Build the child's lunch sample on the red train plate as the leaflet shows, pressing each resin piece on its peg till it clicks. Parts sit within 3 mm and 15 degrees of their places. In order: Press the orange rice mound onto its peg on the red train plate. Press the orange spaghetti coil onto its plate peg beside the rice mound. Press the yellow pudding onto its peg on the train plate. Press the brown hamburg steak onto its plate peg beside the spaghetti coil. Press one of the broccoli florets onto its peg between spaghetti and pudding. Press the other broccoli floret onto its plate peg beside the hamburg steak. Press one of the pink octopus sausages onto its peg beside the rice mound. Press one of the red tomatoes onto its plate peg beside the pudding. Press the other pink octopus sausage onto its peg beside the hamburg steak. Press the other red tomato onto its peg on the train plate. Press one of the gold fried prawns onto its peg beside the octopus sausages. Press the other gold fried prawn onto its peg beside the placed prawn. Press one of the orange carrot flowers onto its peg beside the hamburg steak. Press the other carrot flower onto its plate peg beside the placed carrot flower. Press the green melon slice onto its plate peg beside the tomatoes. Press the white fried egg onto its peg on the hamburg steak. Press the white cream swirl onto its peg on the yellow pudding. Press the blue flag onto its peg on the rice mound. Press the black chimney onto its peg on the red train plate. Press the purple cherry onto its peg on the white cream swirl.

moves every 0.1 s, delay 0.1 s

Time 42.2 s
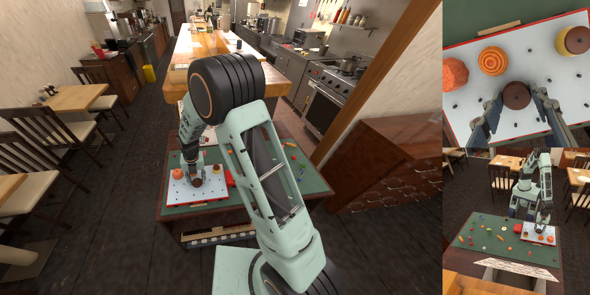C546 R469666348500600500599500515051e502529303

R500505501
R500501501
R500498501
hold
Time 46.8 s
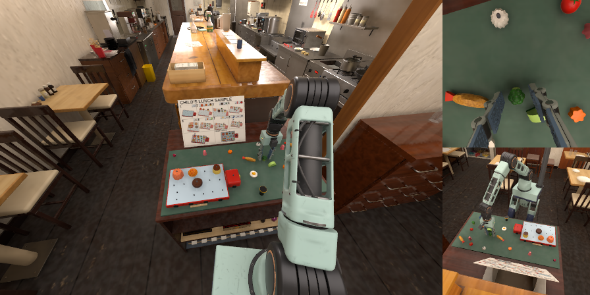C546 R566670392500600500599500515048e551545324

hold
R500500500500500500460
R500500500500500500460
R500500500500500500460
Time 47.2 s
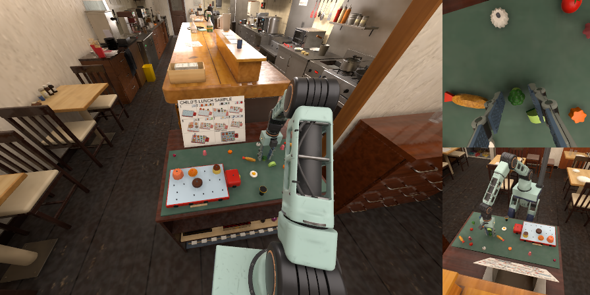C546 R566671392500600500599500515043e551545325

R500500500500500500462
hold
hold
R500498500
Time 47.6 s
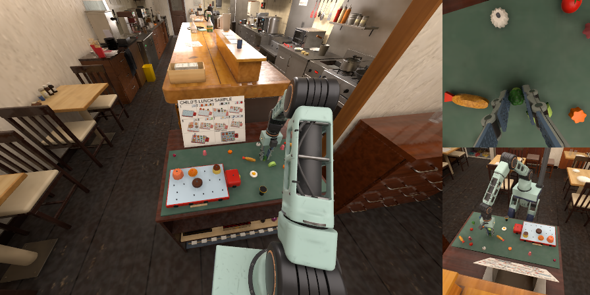C546 R566671392500600500599500515025e551545325

R499492500
R497484499
R490476497500499500500
R481471494
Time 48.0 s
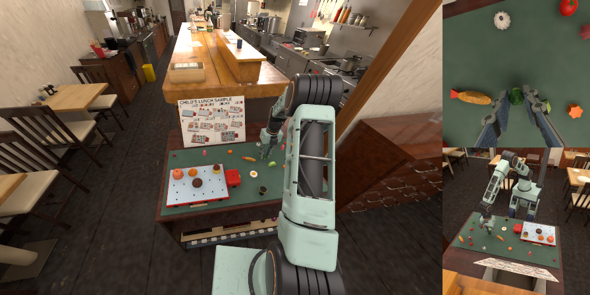C546 R565666391500600501599500515025e550543323

R470472491499498500500
R461476489
R456483487499498500500
R452488485
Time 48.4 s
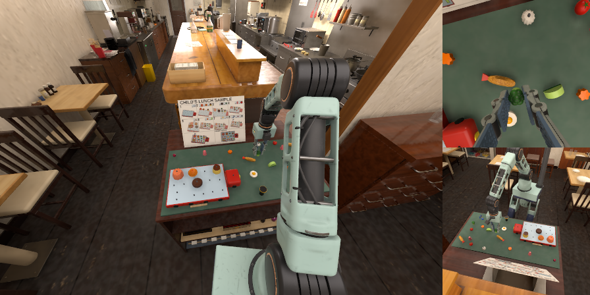C546 R550654387500600501599500517025e543534317

R450492485500498500500
R449495485500498500500
R449498485
R449500485499498501500
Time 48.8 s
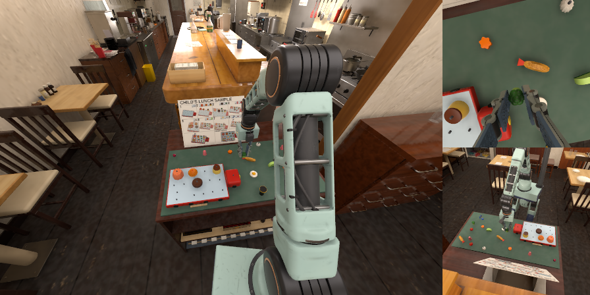C546 R528651380501600501598499520025e533528311

R448500485
R448500485500498500500
R449500485500498500500
R449500485500498501500
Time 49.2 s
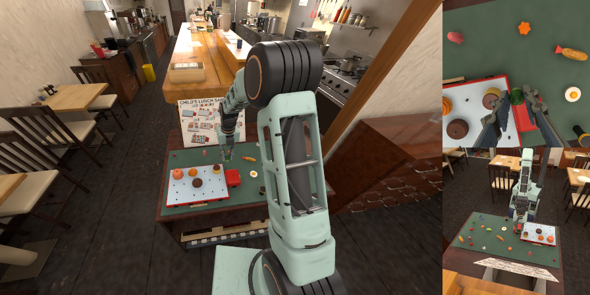C546 R506651374501600500597499523025e524526308

R449501485500498501500
R451503486
R459511488500499500500
R470519491500498500500
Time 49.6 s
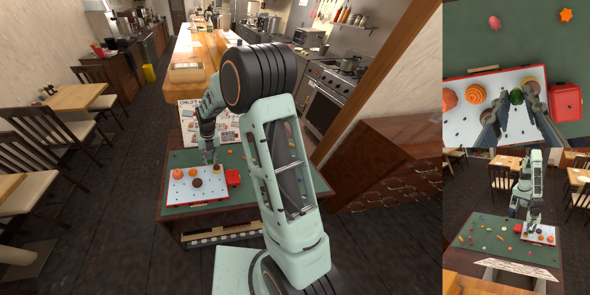C546 R484652367500600500597500525025e514527305

R483519495
R494514498
R499507500500500501500
hold
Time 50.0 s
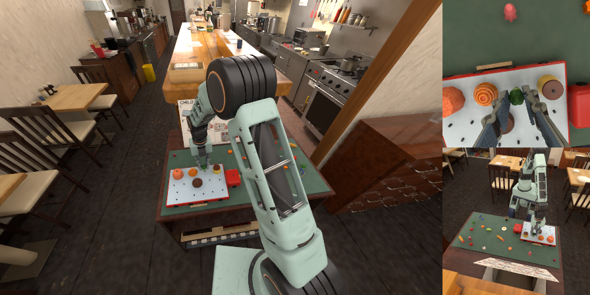C546 R478660365500600500597500526025e509531307

R500500500
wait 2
R501503501
R501507501
R501509501
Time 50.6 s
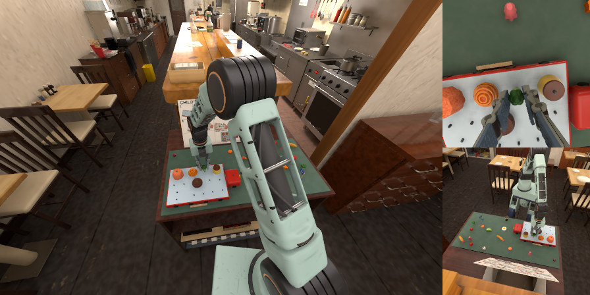C546 R478660366500600500597500526025e509531308

R501508501
R500508500
R500509500
R500509500
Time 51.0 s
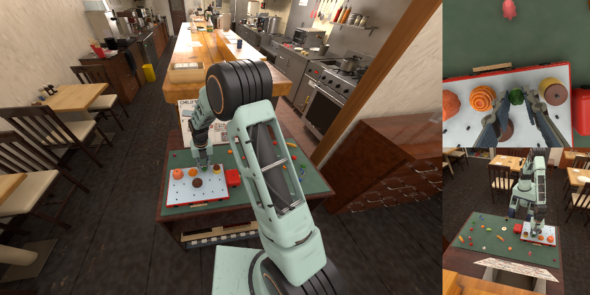C546 R478664366500600500597500526025e508533310

R500512500
R500514500
hold
R500509500
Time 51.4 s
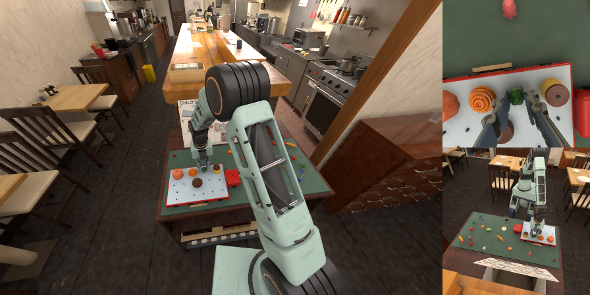C546 R477665367500600501597500526025e507534311

R501504500
R501500500
R501497500
R500496500
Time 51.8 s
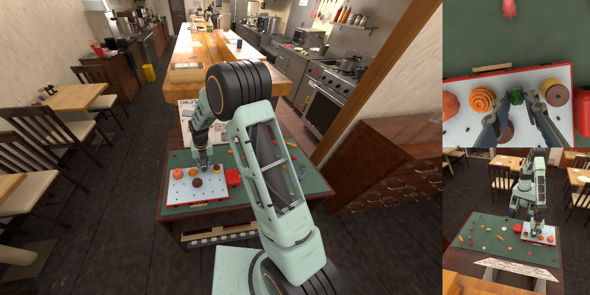C546 R478664366499600500597500526025e508533310

hold
hold
R501496500500500500510
hold
hold
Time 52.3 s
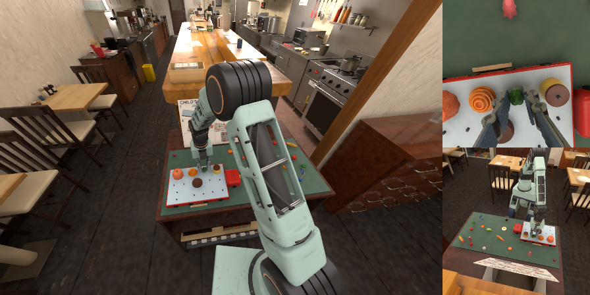C546 R478665365500600500597500526025e508533310

hold
R499497500
R499489500
R502481500
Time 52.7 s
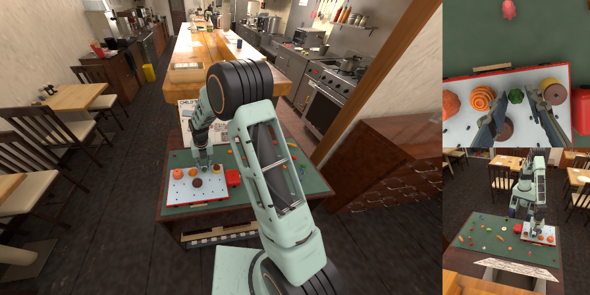C546 R478663366500600500597500526035e508533309

R505477500
R516479500500501500513
R533484502500502500500
R547490503499503499500
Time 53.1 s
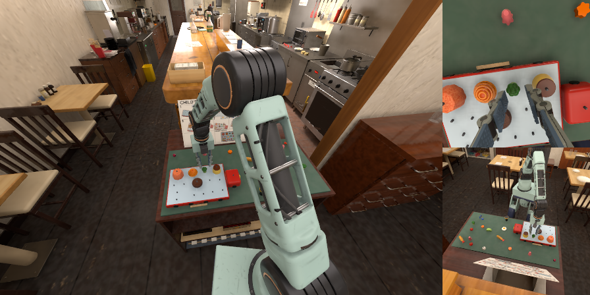C546 R481654366500600501597500526036e512528305

R553493504499503500500
R554496504500502500500
R554498504500502500500
R554499504500503499500
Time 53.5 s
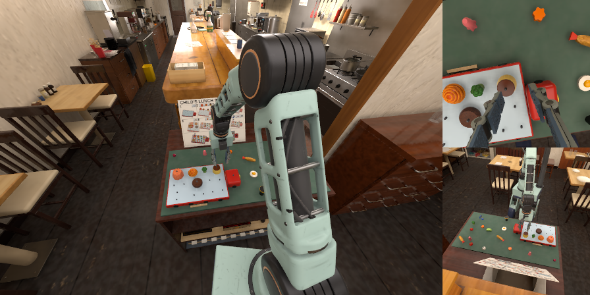C546 R503650368499600500598500522048e522523303

R554499504500503499500
R555499504500503500500
R556500503500503500500
R555501504499503499500
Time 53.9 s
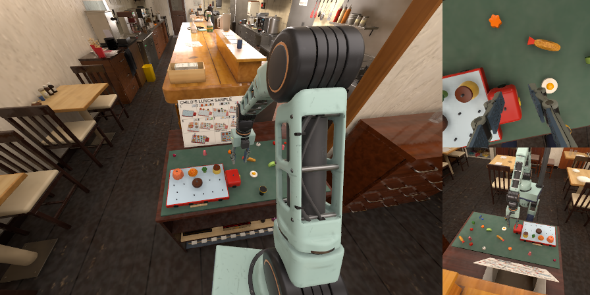C546 R527650370499600501598500518048e533522303

R555500504499503499500
R555500504500502500500
R555500504501502500500
R555500504500503499500
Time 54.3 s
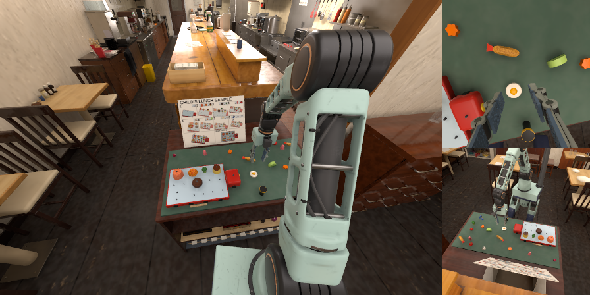C546 R551650371499600500599501514048e543523305

R554500504500503499500
R555500504500503500500
R555501504500503500500
R555501504500503499500
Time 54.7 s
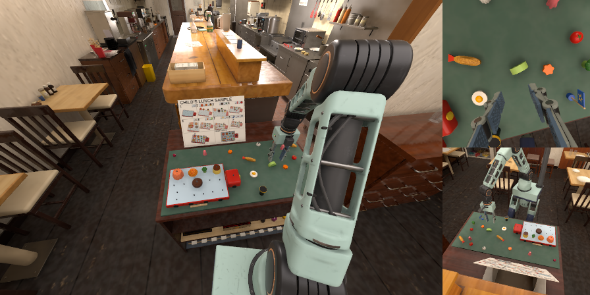C546 R576650373499600500600501510048e553526307

R555501504500503499500
R555504504501503500500
R555509504501503500500
R548514504500502499500
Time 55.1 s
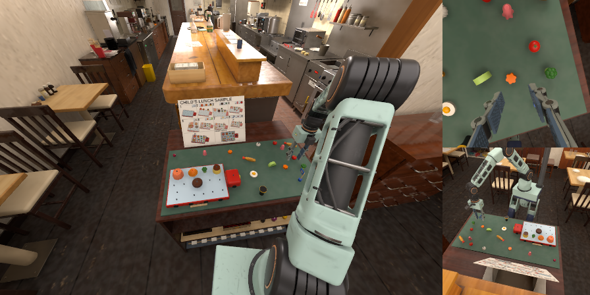C546 R600651375499600500600501505048e565533310

R538520503500502499500
R526522502
R513518501501501499500
R504511501
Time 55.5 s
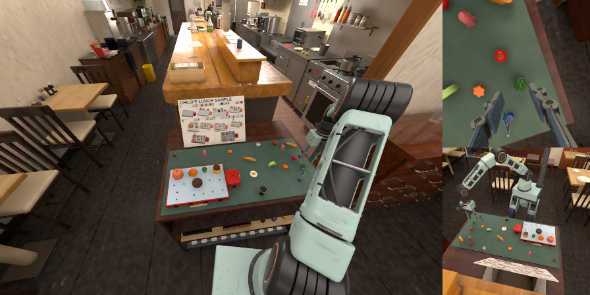C546 R617659376499600499600501502048e575543314

R500505500
R500501500
hold
hold
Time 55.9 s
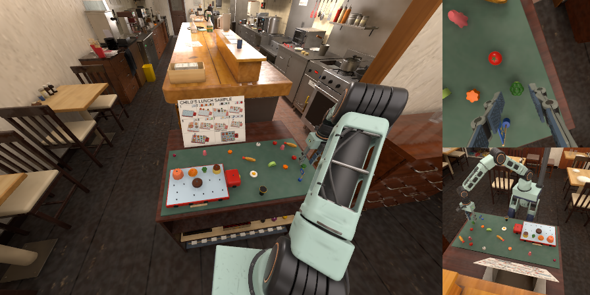C546 R618662376500600500600500502048e576545315

R500509501
R501518501
R501520501
R500515501
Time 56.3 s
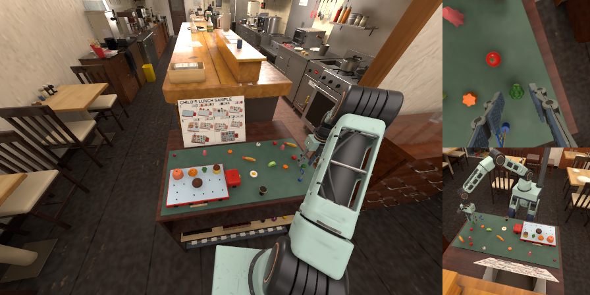C546 R619667376500600500600500502048e576547316

R500509500
R500505500
R500502500
hold
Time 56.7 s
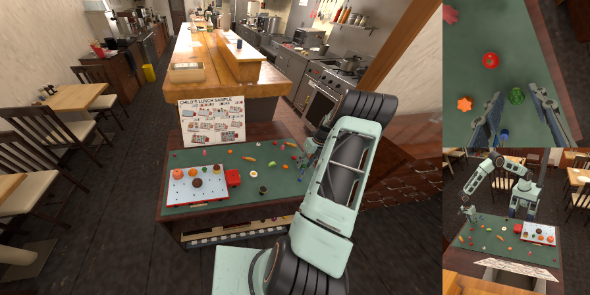C546 R619670376500600500600500502048e577550317

hold
R500500500500500500460
R500500500500500500460
R500500500500500500460
R500500500500500500460
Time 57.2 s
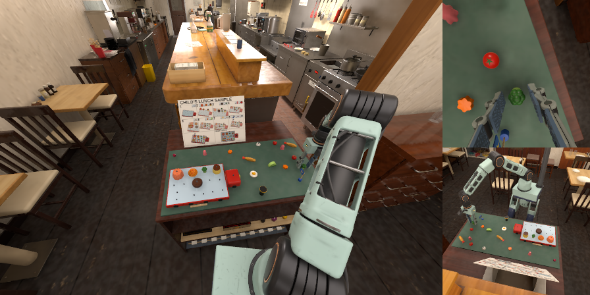C546 R618670376500600500600500502041e577550317

hold
hold
R500498500
R499492500
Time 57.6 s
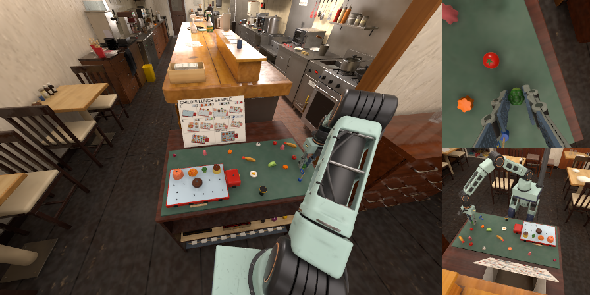C546 R618670376500600500600500502026e577550317

R496484499500499500500e492490497
R487477497500498500500
R477473496500497500500
R465474494499496500500
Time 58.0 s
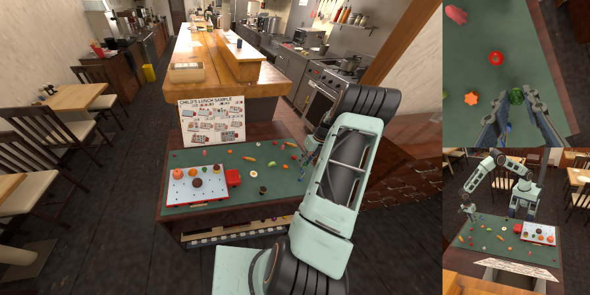C546 R616664376500600501600500503026e574545316

R455479491499496501500
R450486490499496501500
R448491490499495500500
R447495491499495500500
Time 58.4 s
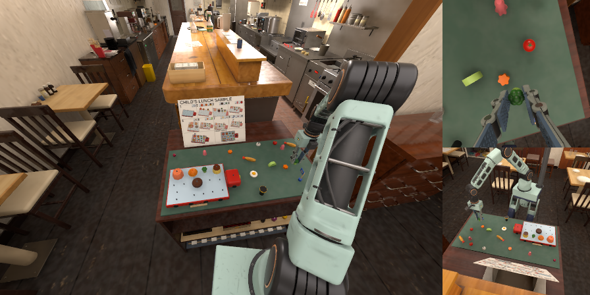C546 R598655372500600501600500509026e564532310

R445497490500496501500
R446498490500496501500
R447499490499495500500
R446500490499495500500
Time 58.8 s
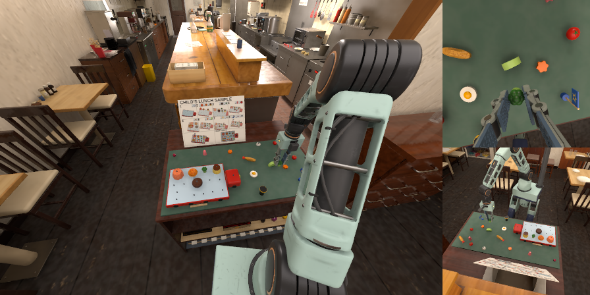C546 R574653368500600501599500516026e552525305

R446500490500496501500
R446500490500496501500
R447500491500496500500
R447500490499495500500
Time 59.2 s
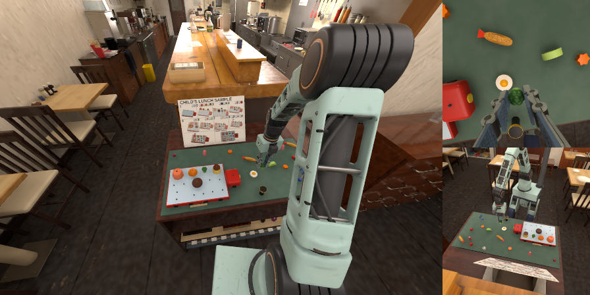C546 R550653364500600501597500522026e542521302

R446500490500495501500
R445500490500496501500
R446500490500496500500
R447500490499495500500
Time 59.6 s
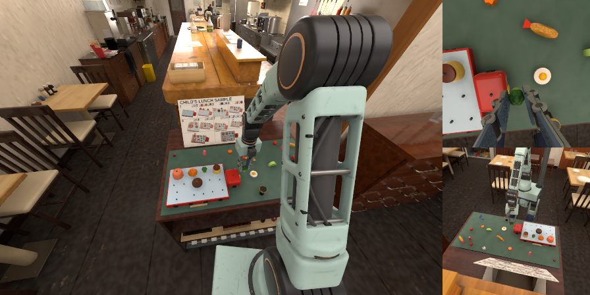C546 R527653359500600501596500529026e532519299

R447500490500495501500
R446500490500496501500
R447502490500496500500
R452507491500496500500
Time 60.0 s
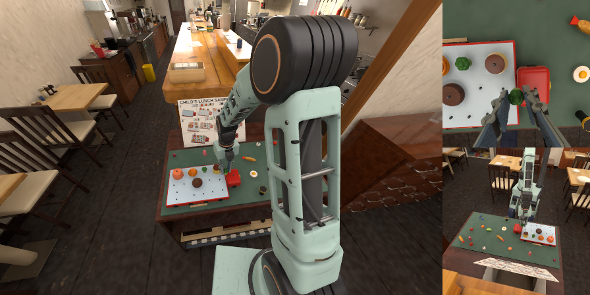C546 R503653355500600500594500535026e523519298

R460513493500496501500
R475515496
R489513498500499501500
R497507499
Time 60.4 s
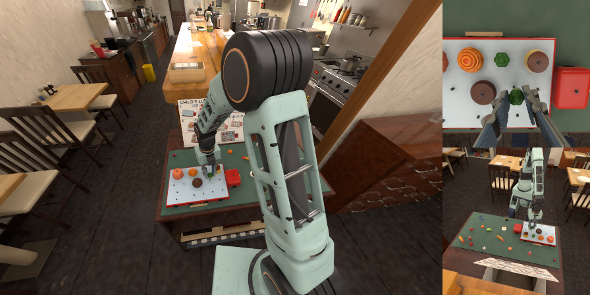C546 R486658352501600500592499540026e515523300

R500502500
hold
hold
R501503501
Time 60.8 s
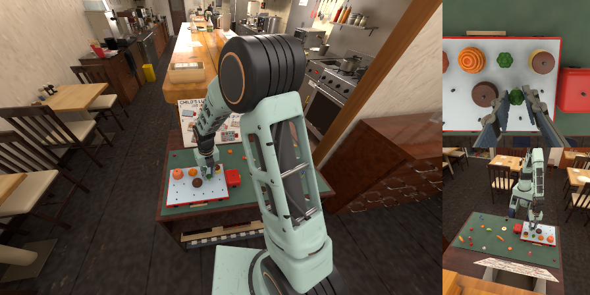C546 R485660351500600500591500541026e514524301

R501507502
R501509502
R501508500
R500508499
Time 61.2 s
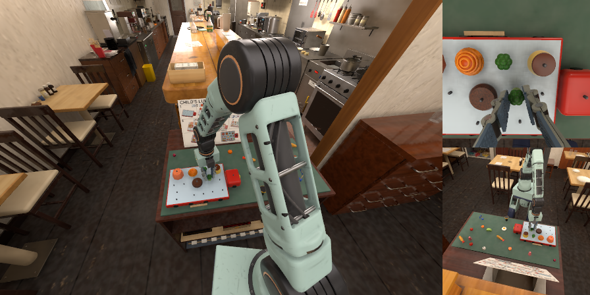C546 R485662352500600500591500541026e513525302

R500509500
R500510500
R500512500
R500514500
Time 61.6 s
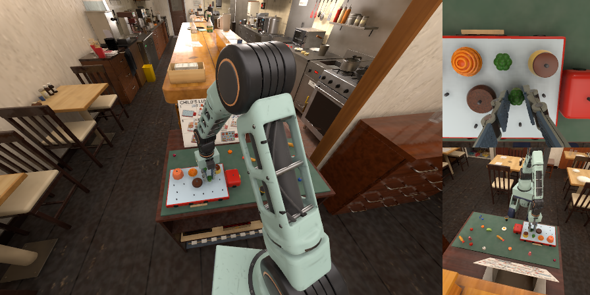C546 R485664352500600500591500541026e513526304

hold
R500510500
R500504500
R500501500
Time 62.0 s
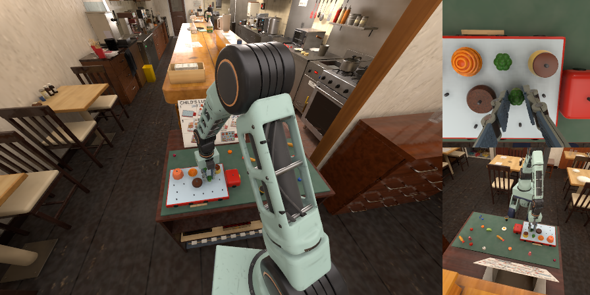C546 R485664353500600501591500541026e512526304

R500497500
hold
hold
R500497500500500500510
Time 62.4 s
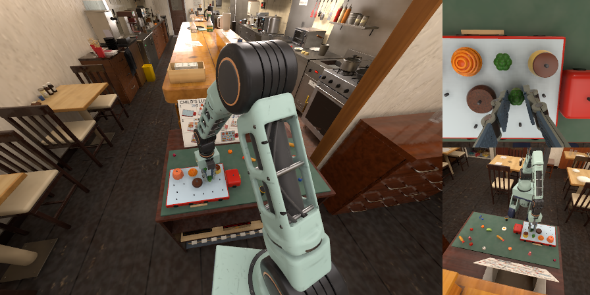C546 R486664352500600500591500541026e513526303

hold
hold
hold
R500499500
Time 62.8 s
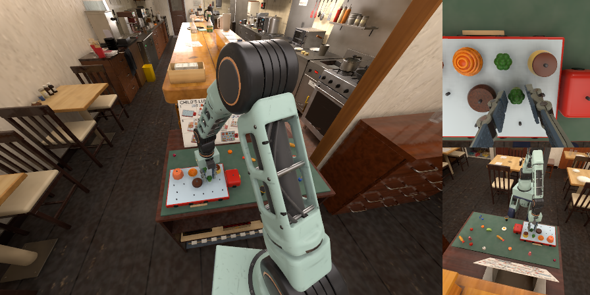C546 R485663352500600501591500541036e513525303

R500492500
R500485501
R500479503
R499476508500502500507
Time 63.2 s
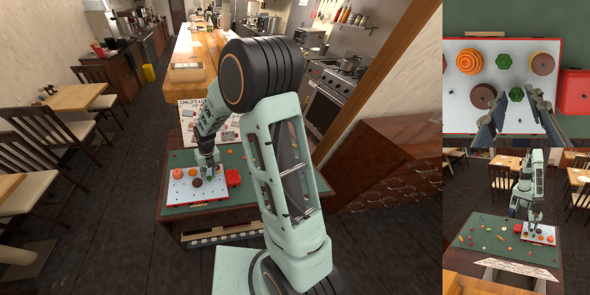C546 R485660352500600500591500541036e514524301

R495479522500504500500
R491485538500505500500
R490492548499506499500
R490497551499507499500
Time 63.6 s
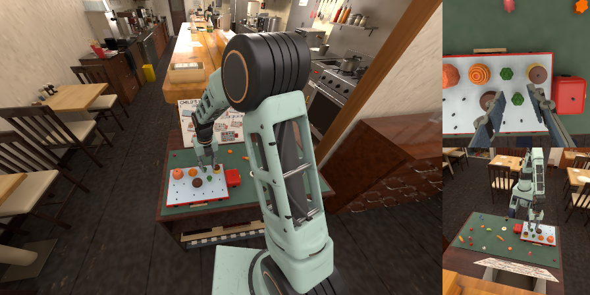C546 R483651362500600501593500536043e515524302

R489500552500507500500
R488502552501507501500
R489506551501507501500
R490512548501507500500
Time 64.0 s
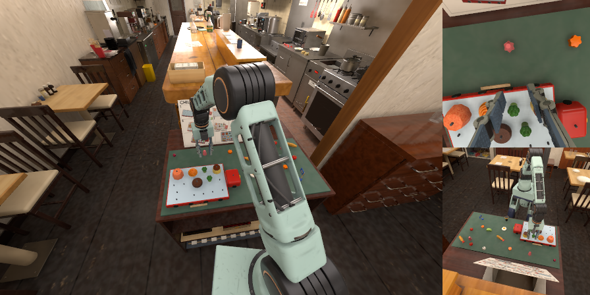C546 R478650384500600499597500526043e510537315

R491520540502507500500
R493524529502505500500
R496521516501503501500
R498516507501502501500
